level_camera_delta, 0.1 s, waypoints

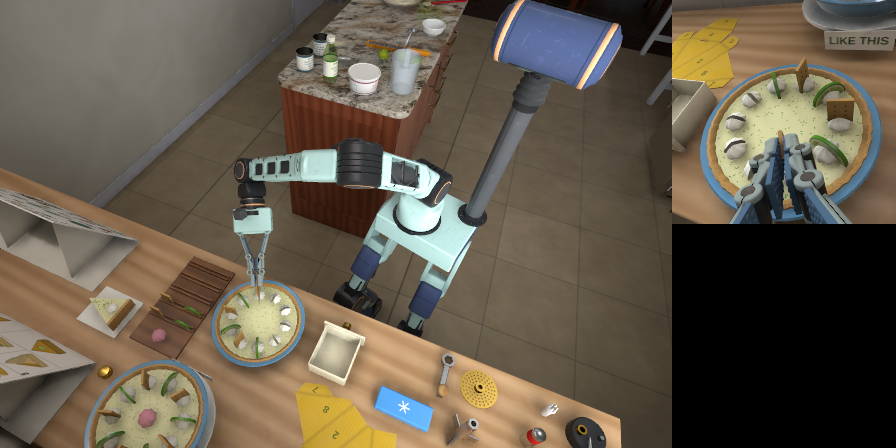R -179 876 512, 8 60 -79, -100 0 -9, 3. Base. Camera 979, 2 78 62, 100 -3 0

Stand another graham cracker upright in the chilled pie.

R500518500500501500497 B501500500
